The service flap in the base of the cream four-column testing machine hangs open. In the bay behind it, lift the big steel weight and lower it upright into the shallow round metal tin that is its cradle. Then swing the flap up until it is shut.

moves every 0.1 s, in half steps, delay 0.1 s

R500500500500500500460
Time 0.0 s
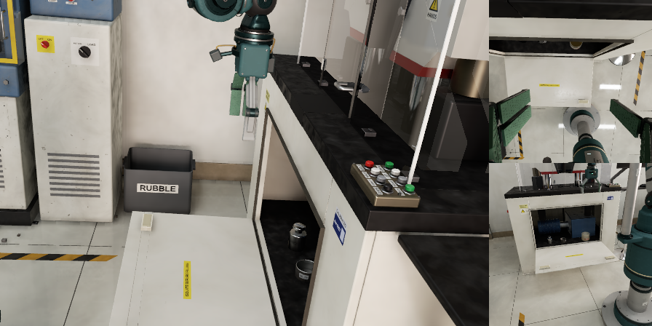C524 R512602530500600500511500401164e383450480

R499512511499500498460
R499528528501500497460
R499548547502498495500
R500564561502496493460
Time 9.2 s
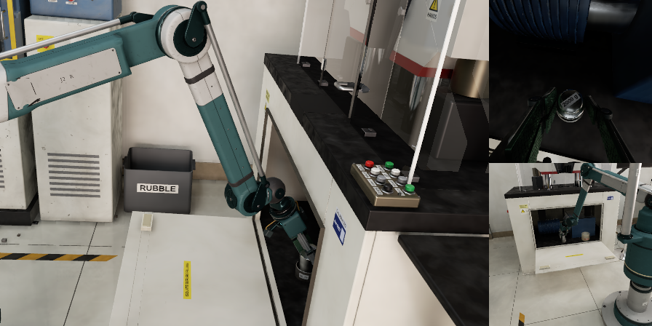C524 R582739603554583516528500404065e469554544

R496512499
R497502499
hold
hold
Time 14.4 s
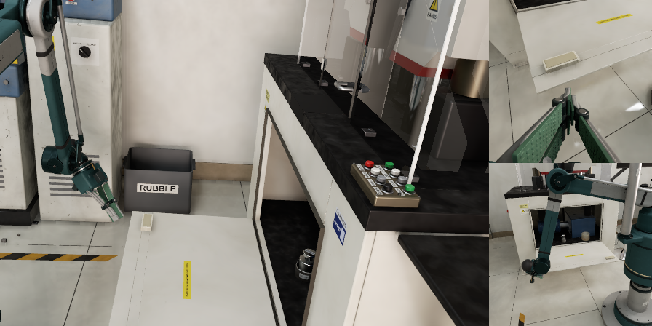C524 R401757659559578480467501405000e354566612

R534548499
R535534498
R532524500
R519512500
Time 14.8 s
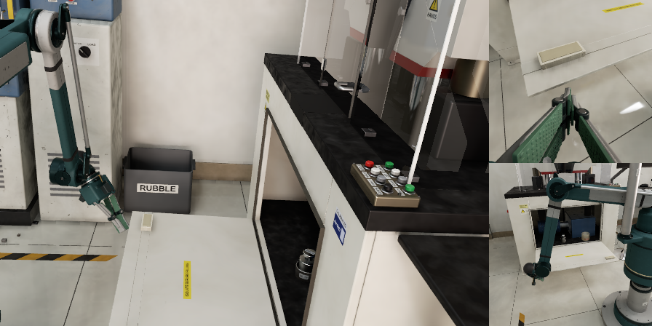C524 R408766659558579480467500405000e359574613

hold
hold
hold
R508482497
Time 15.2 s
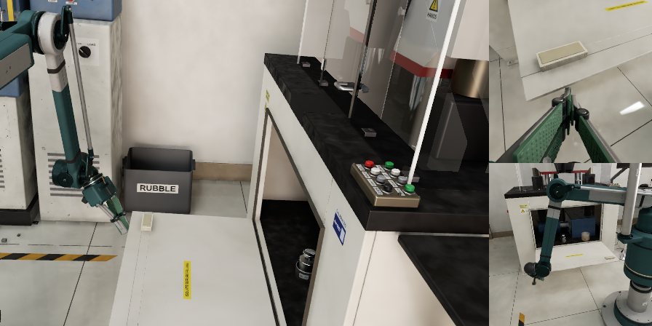C524 R409766659558579480467500405000e360574613

R513460495
R514436497499500498500
R518408498498498494500
R525394498499498490500
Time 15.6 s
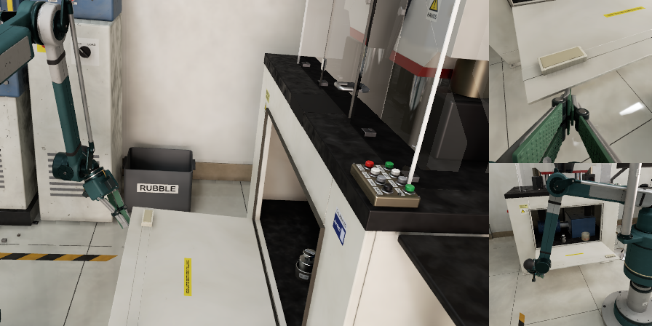C524 R410753658559578480469500405000e361562611

R532390500498498488500
R538390500495496487500
R544392500495496487500
R551394501497496484500
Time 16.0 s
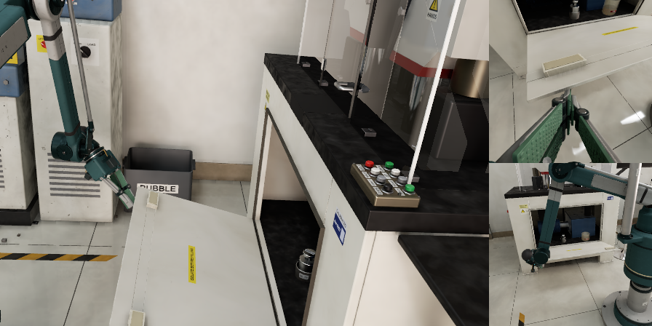C524 R416730658566573481472500404000e361545606

R556396502497496484500
R560400503497498486500
R566402503497498486500
R571406503497496486500
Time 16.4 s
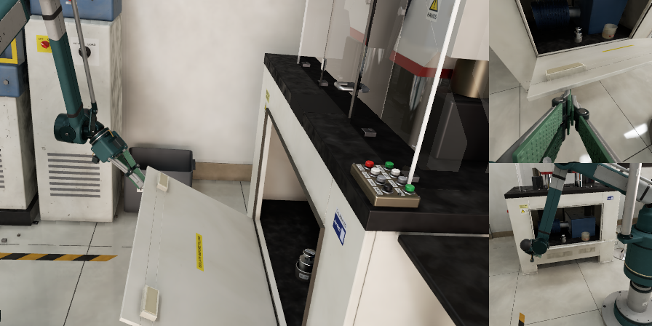C524 R427708659573566481475500403000e364530600

R575410504497496486500
R579414502497496484500
R584416503497496484500
R586420504497496484500
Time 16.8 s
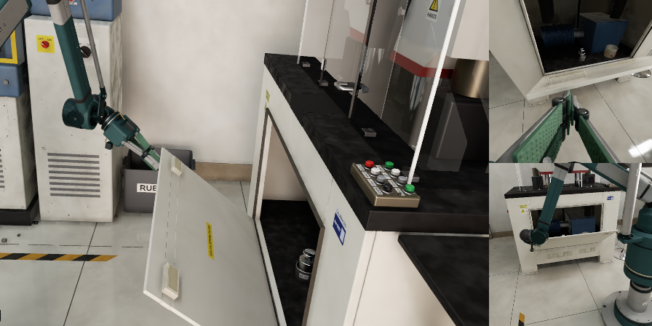C524 R442689660579559483479500402000e369519593

R590424505497496484500
R593428506497496484500
R597432507499496484500
R599440506499496484500
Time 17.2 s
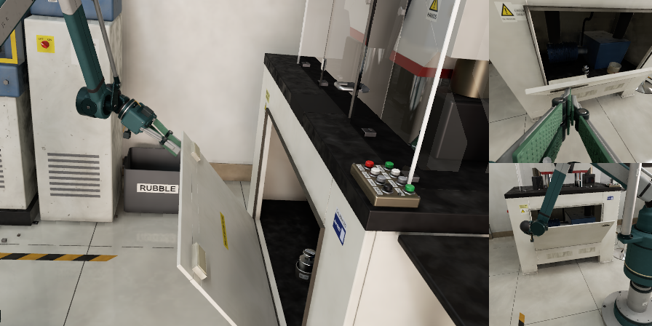C524 R461673662585551485483500402000e377513588

R604444507496496482500
R606450508496496482500
R608456507499496484500
R611462508499496485500
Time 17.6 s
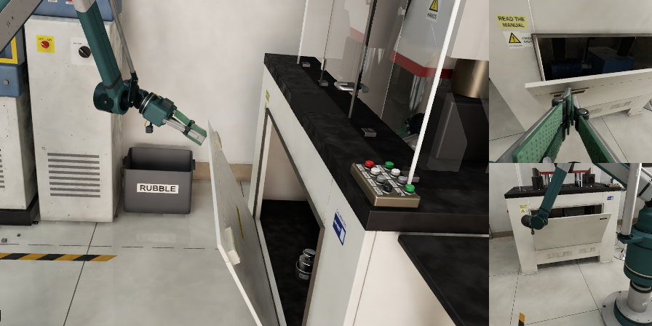C524 R482662664590542487486500401000e386512585

R613466508499496485500
R613472510498496488500
R611476510
R607482510
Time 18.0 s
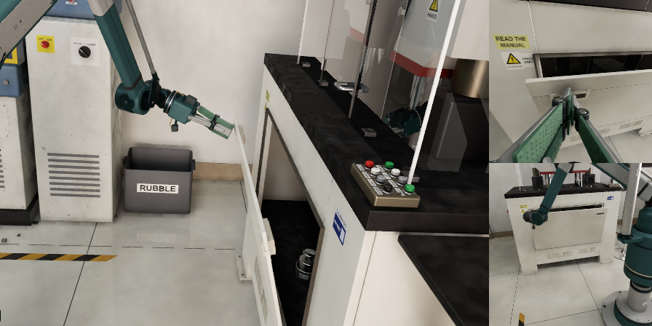C524 R506655666593535489488500401000e397514582

R598488509501500497500
R583494507
R563498506
R548500505
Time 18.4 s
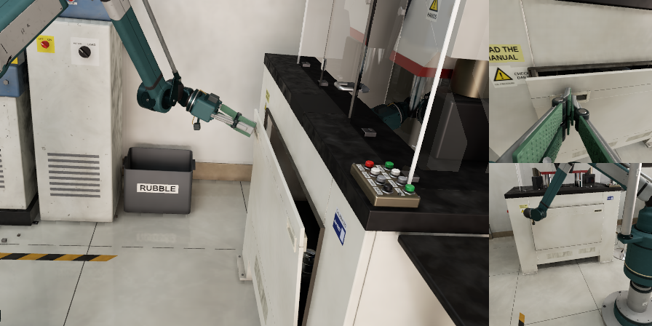C524 R523653667593534489488500401000e405517581

R539502503
R533500503
R528500501
R515500501
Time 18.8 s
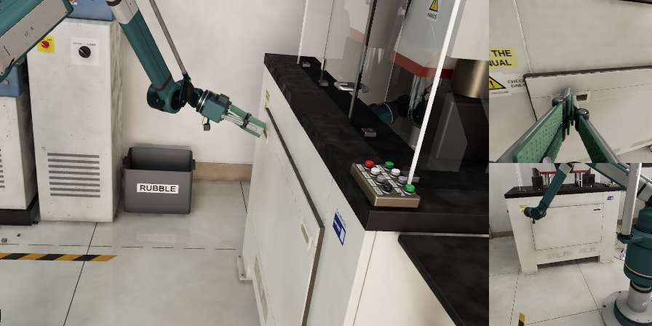C524 R530653668593534489488500401000e409519580

hold
hold
R488494502500498500540
R468486505500498500540
